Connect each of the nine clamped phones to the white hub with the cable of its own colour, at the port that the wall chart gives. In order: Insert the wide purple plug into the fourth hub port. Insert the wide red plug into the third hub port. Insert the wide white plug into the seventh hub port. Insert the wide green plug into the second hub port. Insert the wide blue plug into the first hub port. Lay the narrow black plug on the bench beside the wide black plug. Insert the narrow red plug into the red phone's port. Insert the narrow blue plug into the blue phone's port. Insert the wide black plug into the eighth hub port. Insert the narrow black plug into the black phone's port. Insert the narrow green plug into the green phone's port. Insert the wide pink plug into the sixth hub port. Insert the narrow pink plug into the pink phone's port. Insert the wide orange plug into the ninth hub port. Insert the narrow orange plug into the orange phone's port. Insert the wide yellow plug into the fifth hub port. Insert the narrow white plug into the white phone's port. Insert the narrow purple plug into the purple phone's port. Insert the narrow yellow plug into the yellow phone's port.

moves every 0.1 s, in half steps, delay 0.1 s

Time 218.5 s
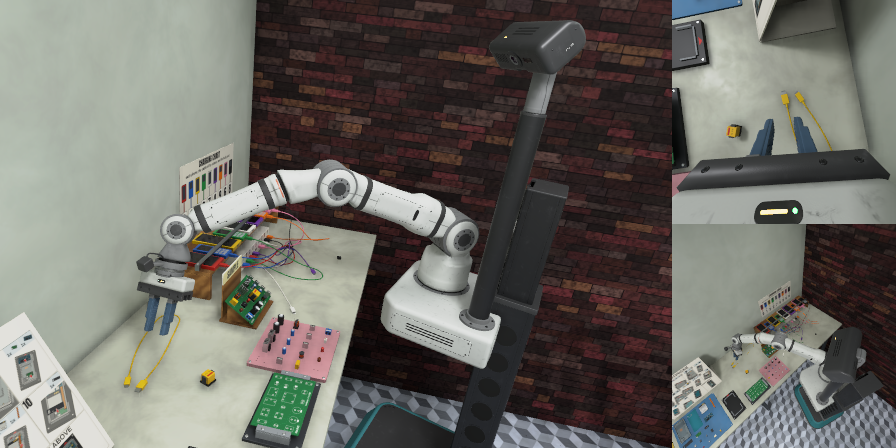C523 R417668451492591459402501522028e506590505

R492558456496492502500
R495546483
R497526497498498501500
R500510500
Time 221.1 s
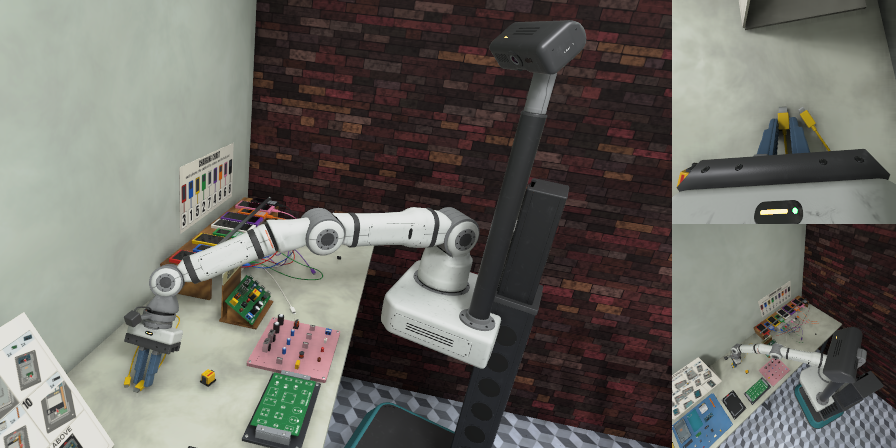C523 R414692445489590458403500525015e503613502

hold
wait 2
R499480503
R496454506500504500500
R487420516500514500500
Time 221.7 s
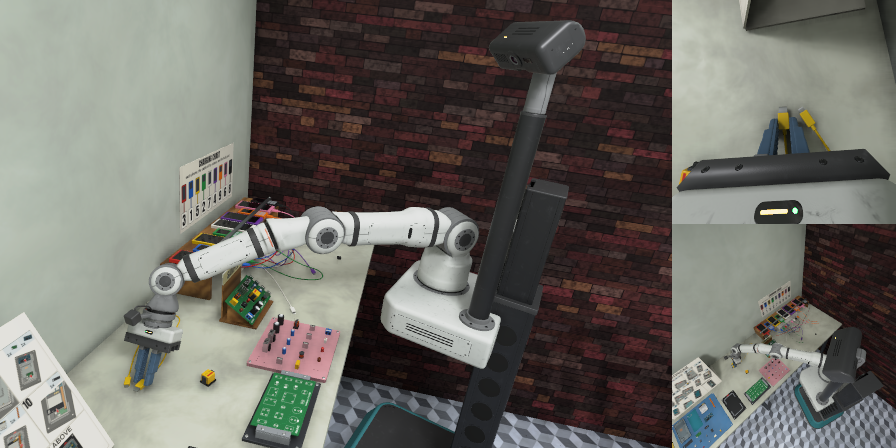C523 R413689446489590458403500526015e503609502

R481400532498524501500
R469386550498534501500
R463380561498542501500
R458376561496546502500
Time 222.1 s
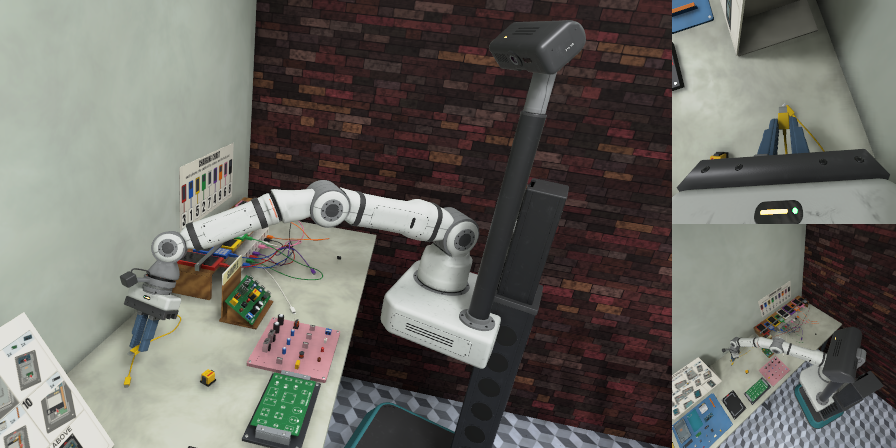C523 R408667454479590461411500546015e505591507

R460372554493548503500
R462366538490544508500
R465362515486538512500
R468360485484532518500
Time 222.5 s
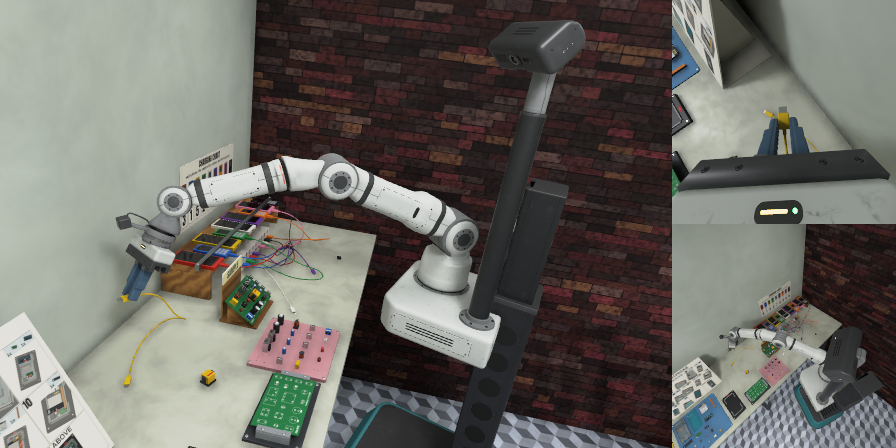C523 R400641462464586463429500571015e509577511

R473360466480526524500
R477360451478522526500
R480362448479520528500
R483362449479518528500
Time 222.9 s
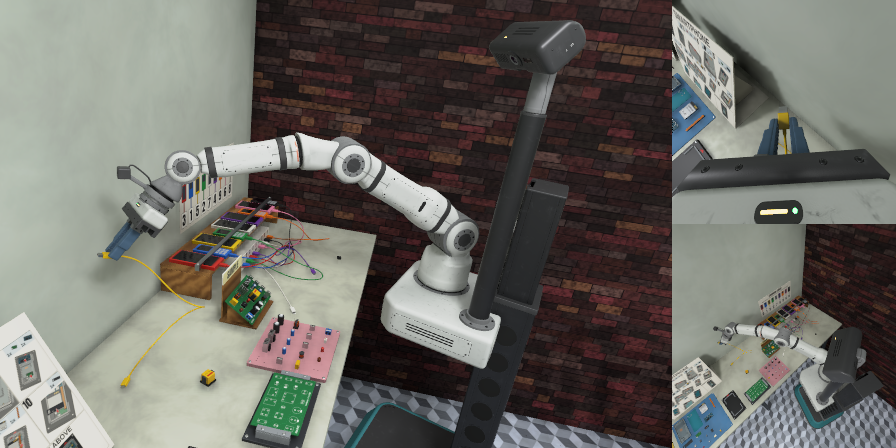C523 R395613454444572460442500582015e515567509

R489360453482516529500
R501356465483514527500
R509354475486512523500
R519356488487508521500
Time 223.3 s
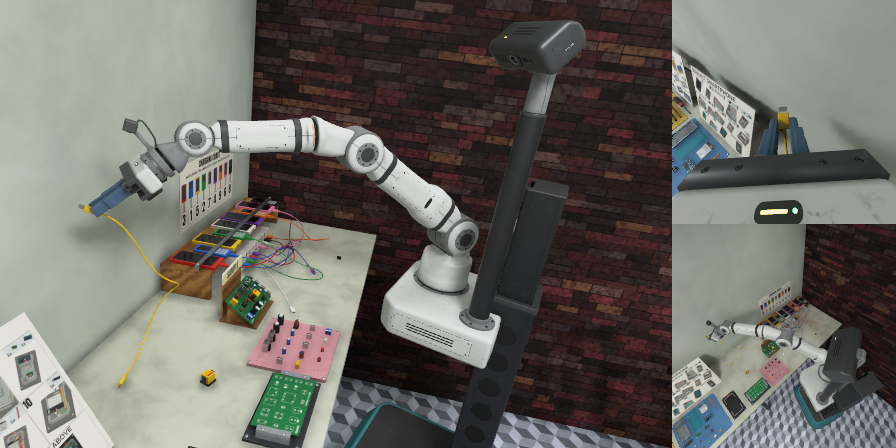C523 R394585446428556459451500587015e522559507

R527358497491506519500
R536358504492506516500
R538360508493506514500
R533376512492506512500
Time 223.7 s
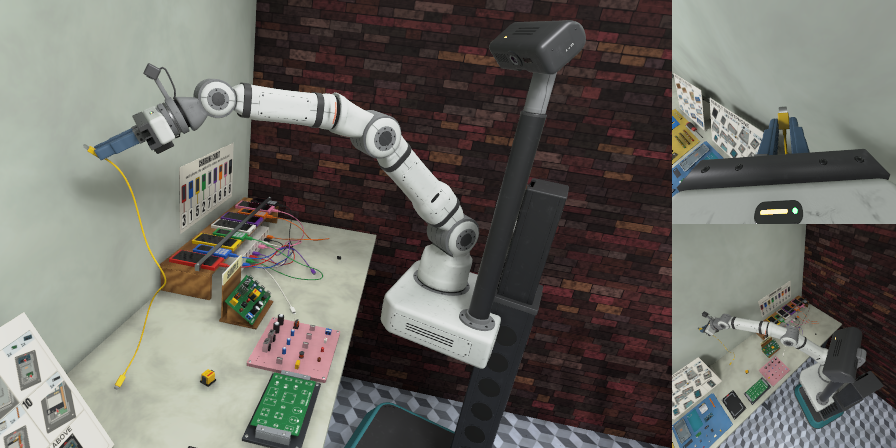C523 R401557447420544459455500589015e530549508

R529392518494504511500
R531400528495506509500
R534398540497506508500
R537398552498508505500
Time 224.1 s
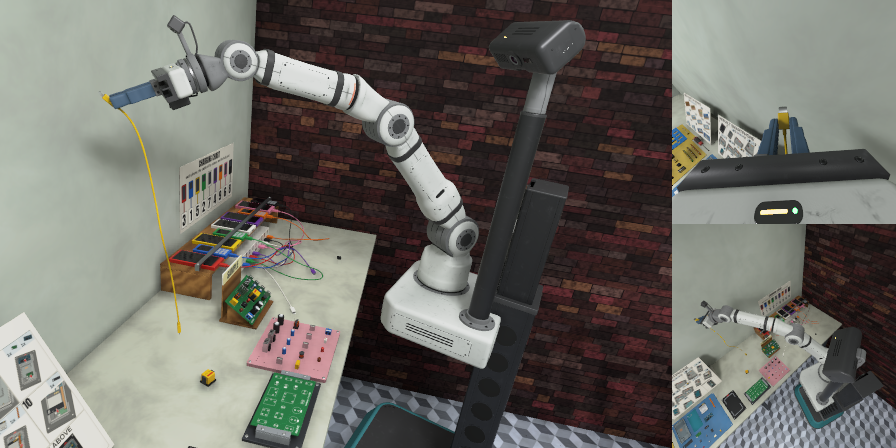C523 R407535452416538461458500591015e537542511

R537402563500508504500
R540406574499510503500
R544410584500510500500
R554420592501512497500
